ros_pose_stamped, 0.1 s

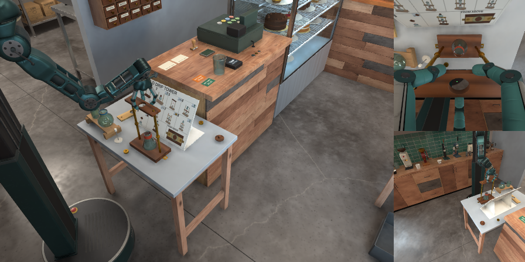R 496 128 315, -3 -2 -100, 4 -100 2, 64, tips 0 -35 150, 29 17 150, -45 26 153. Base. Camera 423 -1113 1181, 20 72 -66, 96 -29 -3
pose: {position: {x: 0.4961, y: 0.1278, z: 0.3149}, orientation: {x: 1.000, y: 0.021, z: -0.016, w: 0.009}}
gripper: {position: 0.0638}
thumb: {thumb_x: 0.0000, thumb_y: -0.0349, thumb_z: 0.1503}
index: {index_x: 0.0294, index_y: 0.0170, index_z: 0.1504}
middle: {middle_x: -0.0448, middle_y: 0.0259, middle_z: 0.1526}
base: {forward: 0.0000, left: 0.0000, turn_left: 0.000}

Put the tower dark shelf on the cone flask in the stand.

pose: {position: {x: 0.4962, y: 0.1278, z: 0.3098}, orientation: {x: 1.000, y: 0.021, z: -0.016, w: 0.008}}
gripper: {position: 0.0490}
thumb: {thumb_x: 0.0000, thumb_y: -0.0266, thumb_z: 0.1485}
index: {index_x: 0.0157, index_y: 0.0092, index_z: 0.1454}
middle: {middle_x: -0.0201, middle_y: 0.0119, middle_z: 0.1474}
base: {forward: -0.0001, left: 0.0000, turn_left: 0.000}
